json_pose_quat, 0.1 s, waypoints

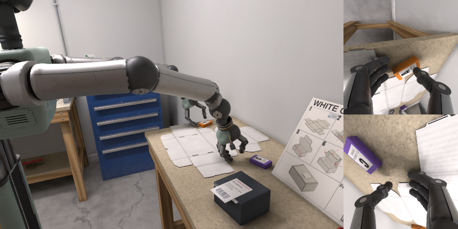R 786 -184 889, 37 16 -92, -90 30 -31, 36, tips 0 -28 145, 23 23 145, 0 26 146, -23 26 146. L 808 223 894, 36 -28 -89, 92 -6 39, 54, tips 0 37 145, 23 -32 146, 0 -35 147, -23 -35 147. Base. Camera 315 -934 1367, 26 91 -33, 95 -30 -7
{"right": {"position": [0.786, -0.184, 0.889], "rotation": [0.198, -0.589, 0.782, -0.050], "gripper": 0.036, "thumb": [0.000, -0.028, 0.145], "index": [0.023, 0.023, 0.145], "middle": [0.000, 0.026, 0.146], "ring": [-0.023, 0.026, 0.146]}, "left": {"position": [0.808, 0.223, 0.894], "rotation": [0.232, 0.726, 0.646, 0.044], "gripper": 0.054, "thumb": [0.000, 0.037, 0.145], "index": [0.023, -0.032, 0.146], "middle": [0.000, -0.035, 0.147], "ring": [-0.023, -0.035, 0.147]}, "base": [0.000, 0.000, 0.000]}

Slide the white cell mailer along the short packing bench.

{"right": {"position": [0.783, -0.185, 0.885], "rotation": [0.197, -0.589, 0.782, -0.050], "gripper": 0.037, "index": [0.023, 0.028, 0.147], "middle": [0.000, 0.027, 0.146], "ring": [-0.023, 0.027, 0.146]}, "left": {"position": [0.807, 0.223, 0.891], "rotation": [0.236, 0.726, 0.644, 0.037], "gripper": 0.055, "thumb": [0.000, 0.038, 0.145], "index": [0.023, -0.037, 0.147], "middle": [0.000, -0.035, 0.146], "ring": [-0.023, -0.035, 0.146]}}
